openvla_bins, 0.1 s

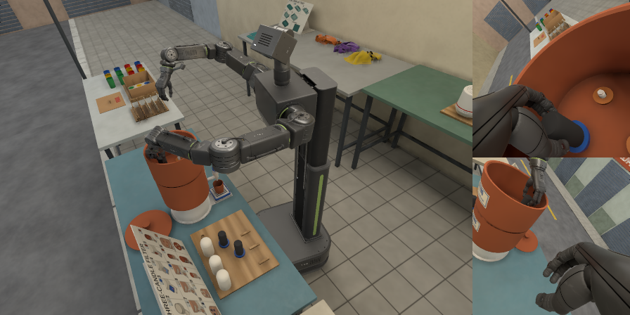R -343 -305 1413, 11 74 66, -48 62 -61, 22, tips 13 22 105, 20 57 105, 5 56 105, -8 34 56, -18 33 50. L -320 11 1205, 12 75 65, 64 44 -63, 36, tips 13 -16 105, 20 -64 105, 5 -64 105, -8 -34 52, -18 -33 48. Base. Camera 1858, -11 -74 -66

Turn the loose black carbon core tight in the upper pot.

128 128 128 128 128 128 71 128 128 128 128 128 128 128 128 128 128 128 128 128 128 128 128 128 128 125 99 102 139 128 128 128 129 129 128 128 128 128 128 128 129 128 128 128 128 128 128
